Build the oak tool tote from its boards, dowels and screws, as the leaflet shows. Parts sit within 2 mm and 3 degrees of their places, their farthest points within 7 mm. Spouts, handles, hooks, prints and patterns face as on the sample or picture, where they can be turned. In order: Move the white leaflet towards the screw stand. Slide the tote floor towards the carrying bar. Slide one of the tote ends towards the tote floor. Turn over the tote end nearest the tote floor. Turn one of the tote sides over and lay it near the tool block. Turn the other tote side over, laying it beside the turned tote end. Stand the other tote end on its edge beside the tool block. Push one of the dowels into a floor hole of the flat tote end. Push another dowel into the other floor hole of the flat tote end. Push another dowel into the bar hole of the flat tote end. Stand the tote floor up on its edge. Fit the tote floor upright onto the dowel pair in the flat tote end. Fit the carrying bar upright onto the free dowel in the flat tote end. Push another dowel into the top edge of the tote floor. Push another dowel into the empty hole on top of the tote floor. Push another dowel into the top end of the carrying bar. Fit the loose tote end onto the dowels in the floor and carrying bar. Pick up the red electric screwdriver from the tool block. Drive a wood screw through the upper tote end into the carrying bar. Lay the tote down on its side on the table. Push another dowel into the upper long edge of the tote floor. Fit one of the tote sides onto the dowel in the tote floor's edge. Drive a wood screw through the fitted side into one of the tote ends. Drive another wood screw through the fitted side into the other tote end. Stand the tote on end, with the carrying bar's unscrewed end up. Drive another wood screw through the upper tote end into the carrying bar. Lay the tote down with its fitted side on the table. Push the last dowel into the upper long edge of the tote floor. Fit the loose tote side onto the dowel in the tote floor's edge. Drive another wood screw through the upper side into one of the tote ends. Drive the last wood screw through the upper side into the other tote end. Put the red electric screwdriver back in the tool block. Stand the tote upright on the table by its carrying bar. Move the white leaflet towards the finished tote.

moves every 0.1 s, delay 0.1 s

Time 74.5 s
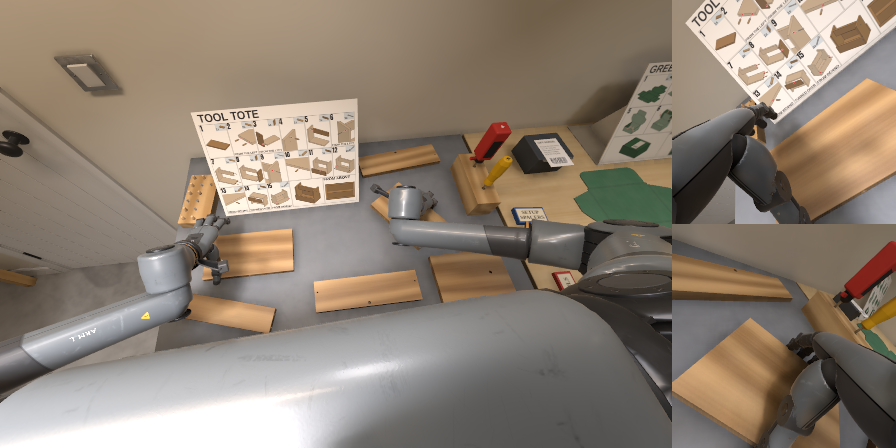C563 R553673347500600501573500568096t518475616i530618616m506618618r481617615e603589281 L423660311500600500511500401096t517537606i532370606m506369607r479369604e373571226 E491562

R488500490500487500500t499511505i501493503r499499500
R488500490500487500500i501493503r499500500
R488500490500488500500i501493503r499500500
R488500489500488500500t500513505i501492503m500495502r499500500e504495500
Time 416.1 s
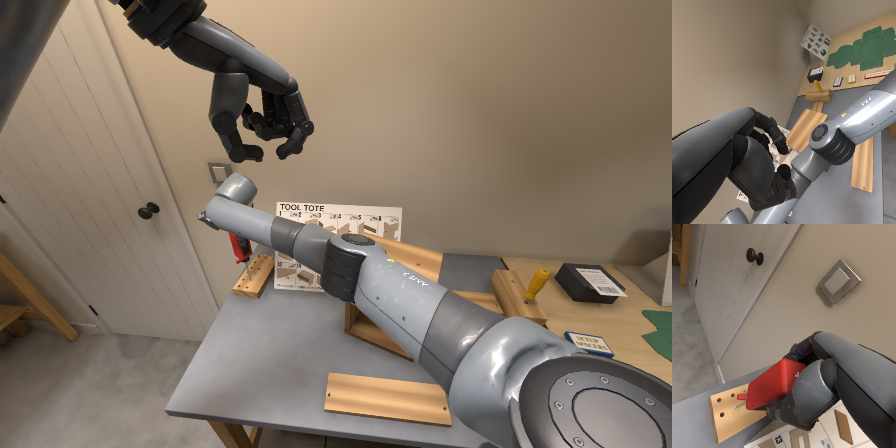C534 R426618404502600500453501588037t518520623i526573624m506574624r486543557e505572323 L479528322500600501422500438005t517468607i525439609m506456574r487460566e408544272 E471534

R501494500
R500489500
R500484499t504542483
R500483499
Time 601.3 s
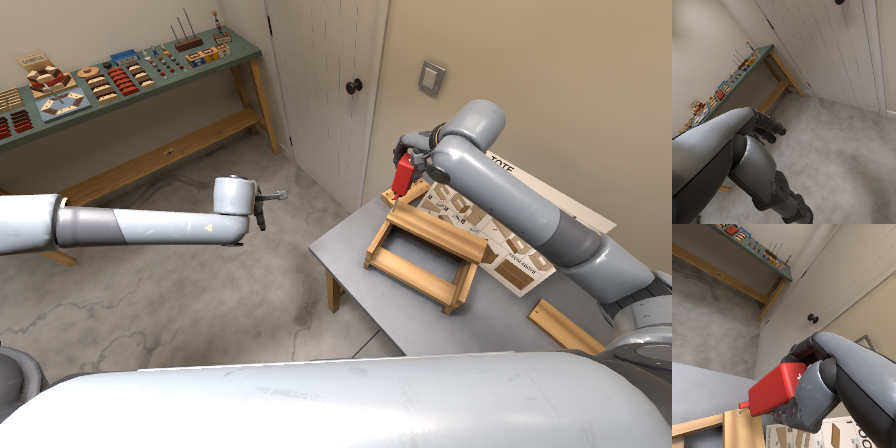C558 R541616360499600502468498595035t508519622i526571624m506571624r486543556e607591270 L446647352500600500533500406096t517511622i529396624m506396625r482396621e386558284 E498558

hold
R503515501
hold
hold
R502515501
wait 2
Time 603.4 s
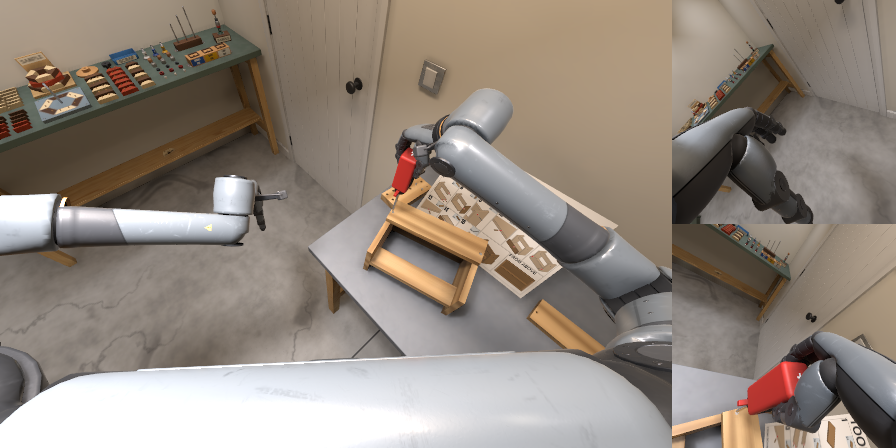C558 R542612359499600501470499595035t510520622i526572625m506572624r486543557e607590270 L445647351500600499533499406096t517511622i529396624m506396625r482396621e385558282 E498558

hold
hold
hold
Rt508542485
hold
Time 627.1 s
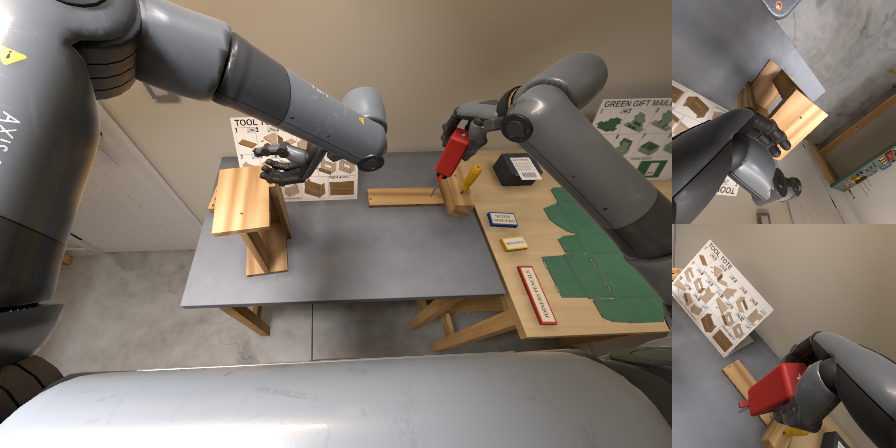C558 R566600361499600502468497595035t507520622i526571624m506572624r486543556e616581262 L462596344400500507500400499040t517481624i526425625m506425624r485424621e446522308 E498558

B500500521
B500500536
R496498500 L496500500 B500500550
R495498501 L495500500 B500500561
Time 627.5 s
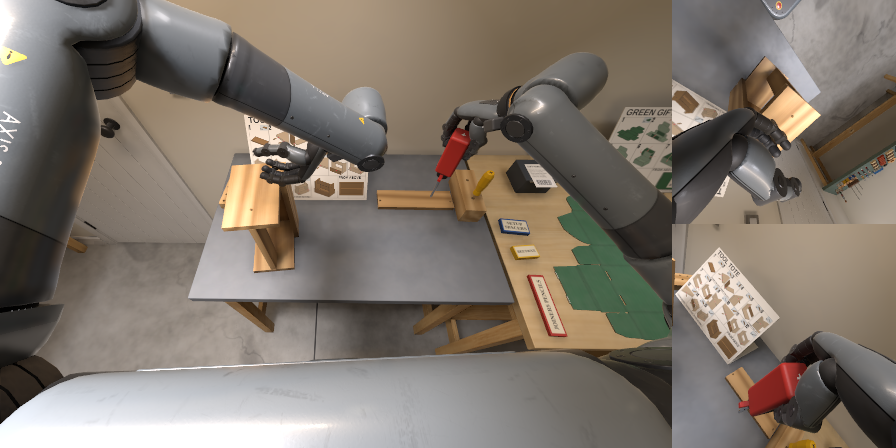C558 R566600361499600503468497595035t507520622i526571624m506572624r486543556e615581260 L462596344400500507500400499040t517481624i526425625m506425624r485424621e447522309 E498558

B500500568
B500500573
R499498499 L499499498 B500500576
B500500577
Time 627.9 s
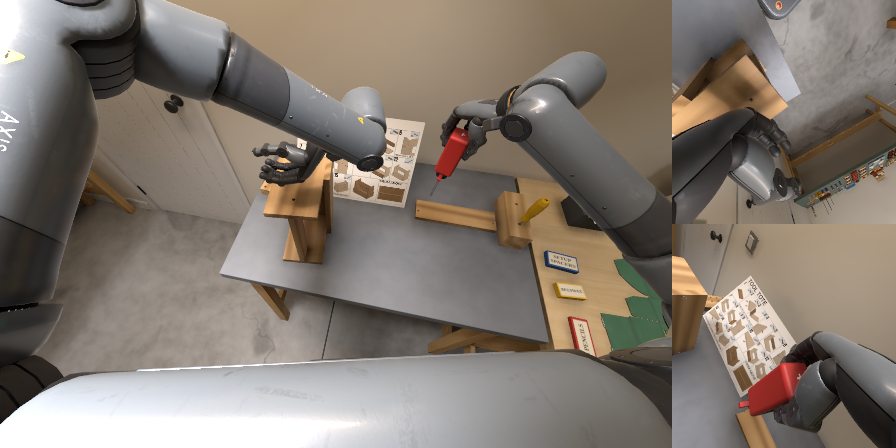C558 R566600362499600502468498595035t507520622i526571624m506572624r486543556e617581259 L462596344400500507500400499040t517481624i526425625m506425624r485424621e449522309 E498558

B500500574
B500500568
B500500560
L501500499 B500500549
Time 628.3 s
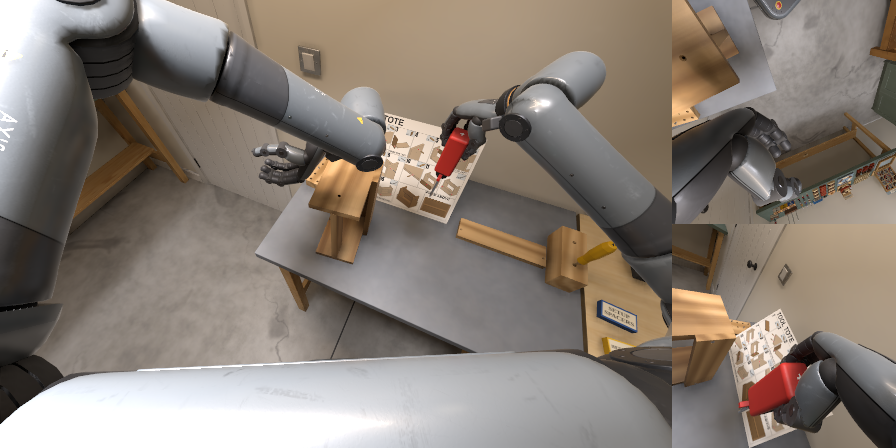C558 R565600362499600502468498595035t507520622i526571624m506572624r486543556e617581260 L461596344400500507500400499040t517481624i526425625m506425624r485424621e448521309 E498558

R502499498 B500500536
B500500523
L503499499 B501500509
R503499498 B509500501
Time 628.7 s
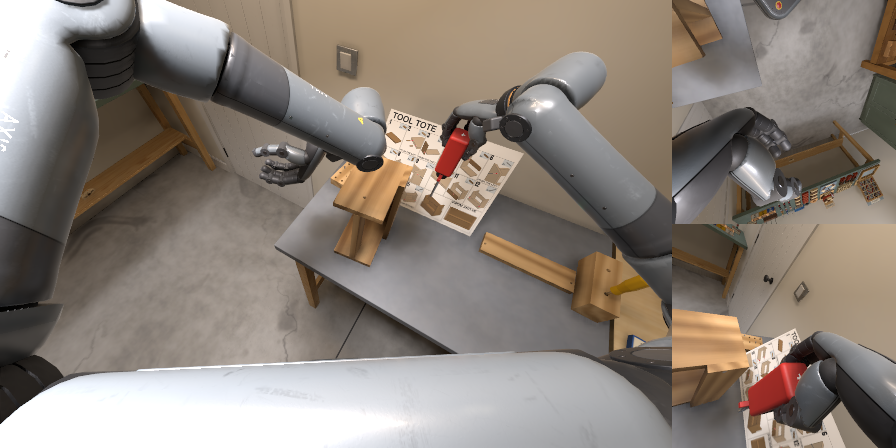C558 R566600362499600502468498595035t507520622i526571624m506572624r486543556e616581262 L462596344400500507500400499040t517481624i526425625m506425624r485424621e447522308 E498558

R502499499 B522500498
B536500499
L499503508 B544500500
B546500500
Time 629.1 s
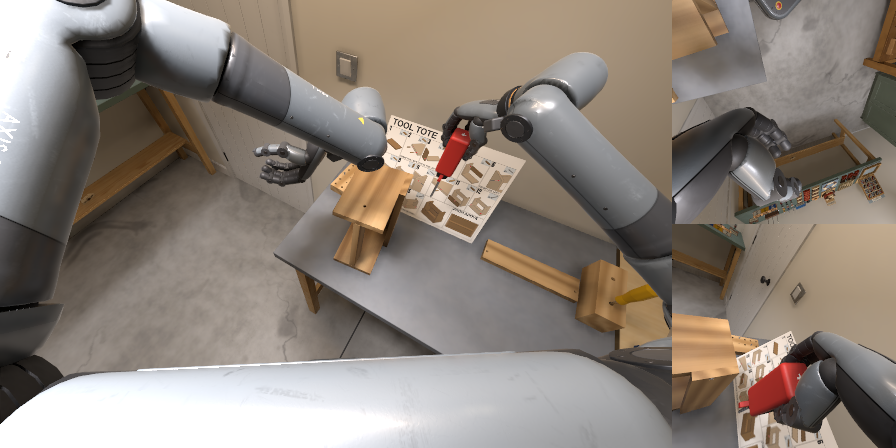C557 R566599362499600503468497595035t507520622i526571624m506572624r486543556e615581262 L462596345400500507500400499040t517481624i526425625m506425624r485424621e446522308 E498558

R499501505499500500500 B539500500
B526500500
hold
hold
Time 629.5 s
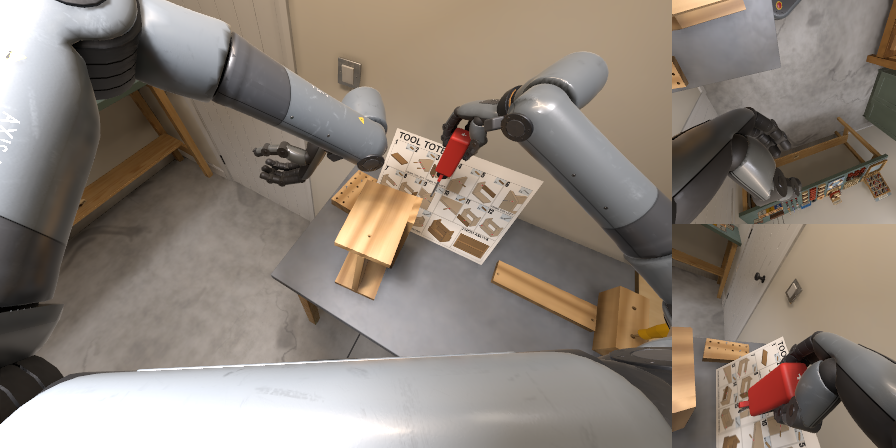C559 R566601360499600501468499595035t507520622i526571624m506572624r486543556e616581255 L462598342400500507500400501040t517481624i526425625m506425624r485424621e447522301 E498558

R500493481
hold
Rt510541485i498478493m500478489
hold
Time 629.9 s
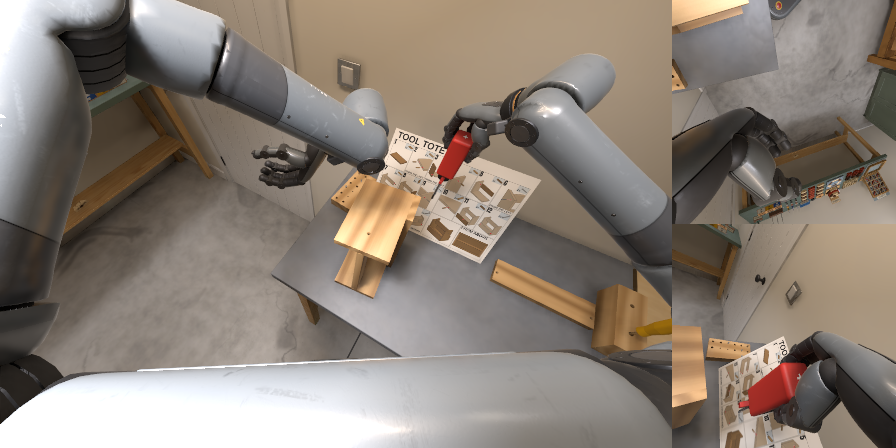C558 R566599359499600503468497595035t507520622i526571624m506572624r486543556e616581261 L462595342400500507500400499040t517481624i526425625m506425624r485424621e445520308 E498558

hold
hold
hold
hold
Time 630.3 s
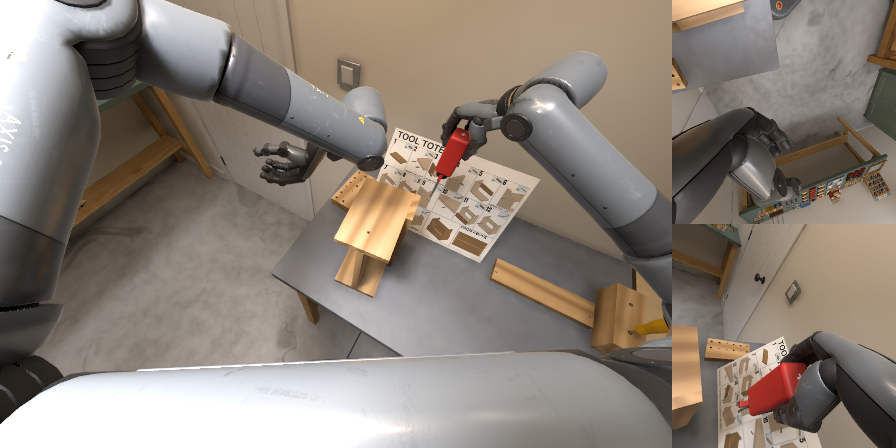C558 R566601361499600501468498595035t508520622i526571624m506572624r486543556e615581260 L462597344400500507500400500040t517481624i526425625m506425624r485424621e446522305 E498558

R489500498501501500500 L490493489
R478508509501503500500 L478490491
R468517523500504500500 L467490498
R462523533500505500500 L461492504
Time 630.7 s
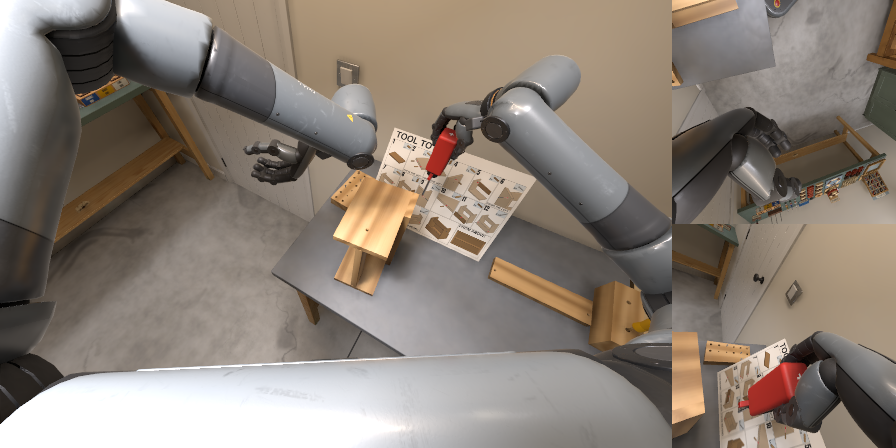C557 R560603367499600502471497596035t508520622i526571624m506572624r486543556e612583269 L456594345400500507500400499040t517481624i526425625m506425624r485424621e442520310 E498558

R459525535500505500500 L460492505
R460523531500505500500 L464490500e475485489
R462520526501505500500 L473490495
R463520525501505500500 L481491493
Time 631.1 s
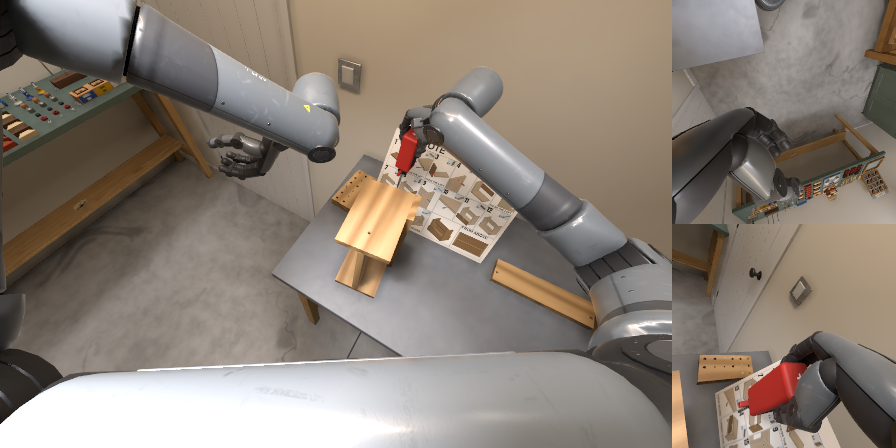C558 R544614379499600501478499598035t508520622i526571624m506572624r486543556e602588279 L441591343400500507500400500040t517481624i526425625m506425624r485424621e431514302 E498558

R463521527501504500500 L490495496
R461523530501504500500
R461523532500505500500
R461523531500505500500
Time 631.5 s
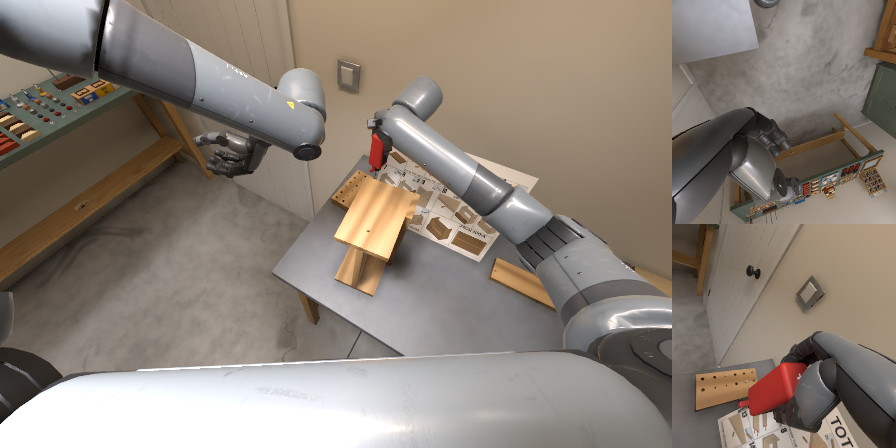C558 R527623392500600501485499599035t508520622i526571624m506572624r486543556e585591293 L437589344400500507500400499040t517481624i526425625m506425624r485424621e426512302 E498558

R462522529501505500500
R465520526501505500500
R471515521501504500500 L500498497
R479511515501503500500
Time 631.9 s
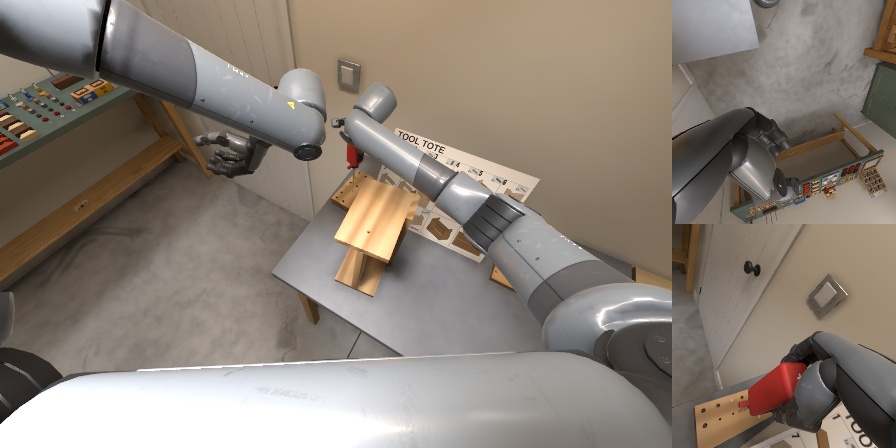C558 R512633404501600501492499600035t508520622i526571624m506572624r486543556e565589302 L437589343400500507500400499040t517481624i526425625m506425624r485424621e427512301 E498558

R489506509
R497502503
hold
hold
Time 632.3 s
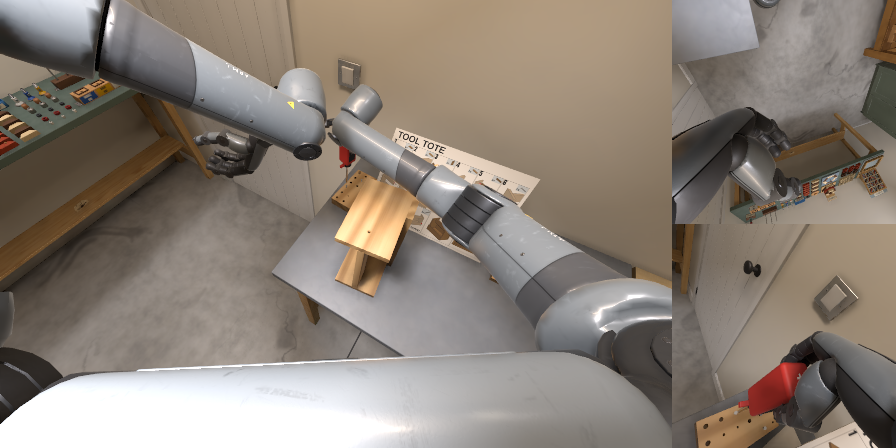C558 R508636407501600501494499600035t508520622i526571624m506572624r486543556e556587304 L437589343400500507500400500040t517481624i526425625m506425624r485424621e427512301 E498558

hold
hold
R499504501
R499509502
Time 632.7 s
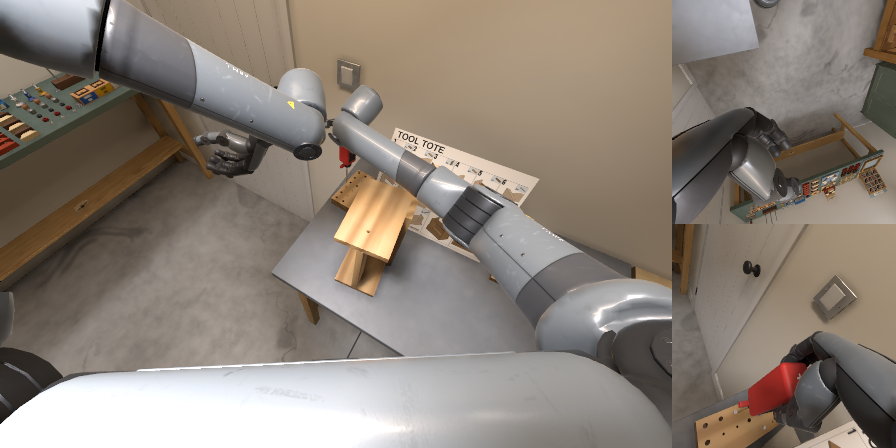C558 R508636408500600502494498600035t508520622i526571624m506572624r486543556e556587304 L437589343400500507500400499040t517481624i526425625m506425624r485424621e426512302 E498558

R499510501
R499507501
R500505500
R500504499
